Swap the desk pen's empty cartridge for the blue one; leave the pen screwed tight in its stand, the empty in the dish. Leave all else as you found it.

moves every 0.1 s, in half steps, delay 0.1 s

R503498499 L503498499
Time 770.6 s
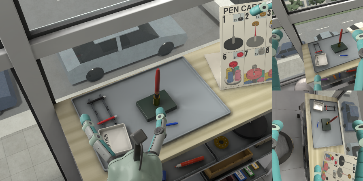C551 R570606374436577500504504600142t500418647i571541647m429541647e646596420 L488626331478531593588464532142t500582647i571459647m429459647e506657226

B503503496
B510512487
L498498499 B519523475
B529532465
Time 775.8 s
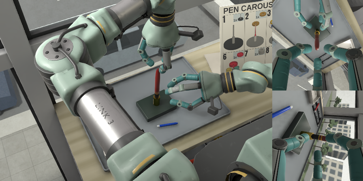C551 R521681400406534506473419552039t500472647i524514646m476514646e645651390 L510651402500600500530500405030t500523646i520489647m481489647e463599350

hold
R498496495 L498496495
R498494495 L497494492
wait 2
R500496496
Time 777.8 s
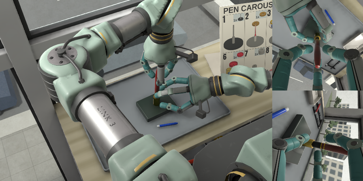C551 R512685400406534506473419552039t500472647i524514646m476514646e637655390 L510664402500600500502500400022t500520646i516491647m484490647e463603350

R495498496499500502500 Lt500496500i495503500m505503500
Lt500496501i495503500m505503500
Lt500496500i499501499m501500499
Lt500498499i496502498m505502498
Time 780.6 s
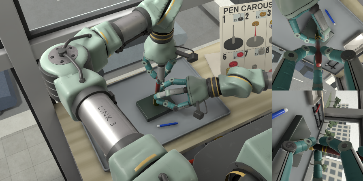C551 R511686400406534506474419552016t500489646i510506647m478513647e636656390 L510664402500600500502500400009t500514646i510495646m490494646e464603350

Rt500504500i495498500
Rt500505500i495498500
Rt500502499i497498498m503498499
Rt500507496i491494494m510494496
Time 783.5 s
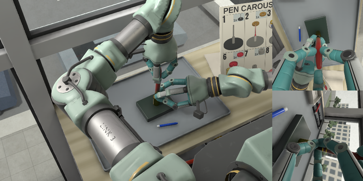C551 R511686400406534506474419552005t500496644i505504646m482511646e636656390 L510664402500600500421500562009t500514645i508494646m487495647e467620349

L500498496500372500500e503498503
L499496497500372500500e502500501
L499496497500370500500e502500501
L500496496500370500500e504502502
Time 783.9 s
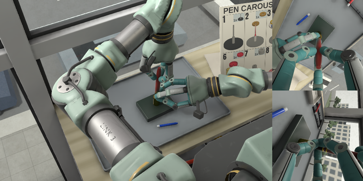C551 R511686400406534506474419552005t500496644i505504646m482511646e636656390 L510664402500600500401500483009t500514645i509494646m488494647e467620349

L500496496500370500500
L499496497500370500500t499489494m518510489
L499498497500368500500
L500498496500392500500t500494497i493504496m510506494
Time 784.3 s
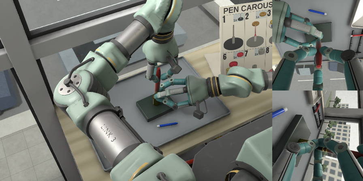C551 R511686400406534506474419552005t500496644i505504646m482511646e636656390 L510664402500600500447500415009t500514645i509494646m488494647e468622349

L502496496500444500500t500499500i499500500m500501500e502500501
L500496496500512500500t500502500i500499500m498500500e492478503
L499498497500574500500t500503500i501498500m497500500e483456504
L499498497501614498500t500504500i502498499m496499500
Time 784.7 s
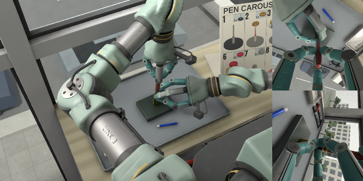C551 R511686400406534506474419552005t500496644i505504646m483511646e636656390 L510664402500600500486500401012t500515646i511494647m487493647e468623349

L499498497501630498500t500506500i507497499m494497499
L500496496500634500500i507497500m495497500
L500496496500634500500t500502501m497498500
L500496496500634500500
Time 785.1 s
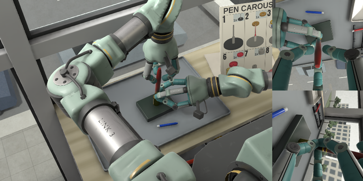C551 R511686400406534506474419552005t500496644i505504646m482511646e636656390 L510664402500600500420500439023t500521646i515491646m482491646e465614349

L499498497500634500500t500500501m500499500
L499498497500636500500
L499496497500636500500
L500496496500634500500
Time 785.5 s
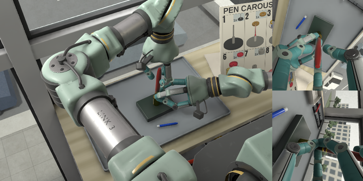C551 R511686400406534506474419552005t500496644i505504646m482511646e636656390 L510664402500600500403500523026t500521647i518489646m481490647e464607349

L500496496500634500500
L500498496500634500500
L499498497500636500500
L499496497500636500500
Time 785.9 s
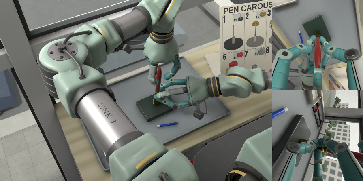C551 R511686400406534506474419552005t500496644i505504646m482511646e636656390 L510664402500600500455500589026t500521647i518489646m481490647e463600350

L499496497500634500500e502480501
L500496496500634500500
L500498496500634500500
L500498496500636500500
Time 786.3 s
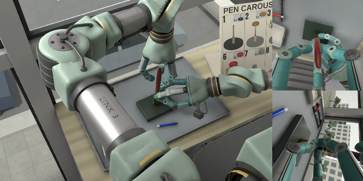C551 R511686400406534506474419552005t500496644i505504646m482511646e636656390 L510664402500600500540500592026t500521647i518489646m481490647e464595350

L499498497500636500500
L499496497500636500500
L499496497498634499500
L500496496498634499500
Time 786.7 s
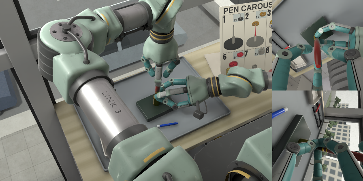C551 R511686400406534506474419552005t500496644i505504646m482511646e636656389 L510664402499600500596501528026t500521647i518489646m481490647e465590350

L500498496501634498500
L500498496501636498500
L499498497500636500500e506494502
L499496497500636500500
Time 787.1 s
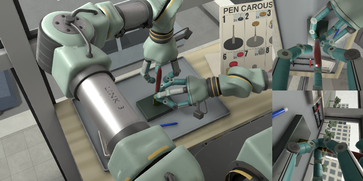C551 R511686400406534506474419552005t500496644i505504646m482511646e636656389 L510664402500600500583500444026t500521647i518489646m481489647e465586350

L499496497500634500500
L500496496500612500500
L500498496500568500500
hold
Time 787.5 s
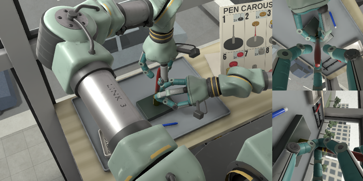C551 R511686400406534506474419552005t500496644i505504646m482511646e636656390 L510664402500600500514500401026t500521647i518489646m481490647e466584351

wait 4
L500498496
hold
hold
L500498496
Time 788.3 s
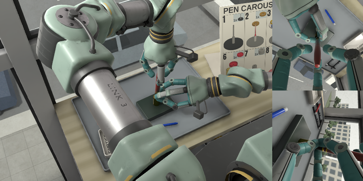C551 R511686400406534506474419552005t500496644i505504646m482511646e636656390 L510664402500600500502500400026t500521647i518489646m481490647e467584351

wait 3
L503498497500492504500t500495500i497502501m504502500
L506498496501478507500
L506496496501438507500t500494500i496502500m504502500
L502496494503400503500t500494500i495503500m505502500
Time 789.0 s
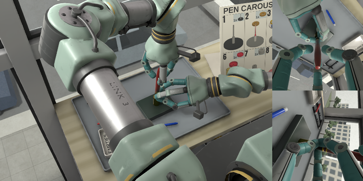C551 R511686400406534506474419552005t500496644i505504646m482511646e636656390 L511664402497600500512500401020t500517647i516491647m484491647e468583352

L500496496504374502500t500495500i495503500m504502500
L500498496504366500500t500494500i495503500m505503500
L499498497506364500500t500499500i495503500m500501500
L499498497506364500500t500495497i493503496m506505496
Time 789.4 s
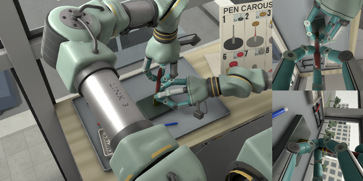C551 R511686400406534506474419552005t500496644i505504646m482511646e636656390 L511664402496600499579503439012t500512648i512493648m487491648e468585352

L500498496506366500500t500490494i487506492m512509492e494530500
L500498496504366500500t500486492i483509488m517512489
L500498496504366500500i483508489
L499496497506364500500
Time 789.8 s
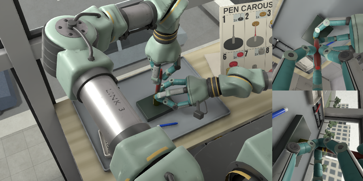C551 R511686400406534506474418552005t500496644i506504646m483511646e636656390 L511664402496600500598504521009t500511646i511495646m488492646e466589351

L500496496506364500500i484506491
L500496496506364500500
L500496496504364500500
Re494496504 L499496497504366500500e502534501
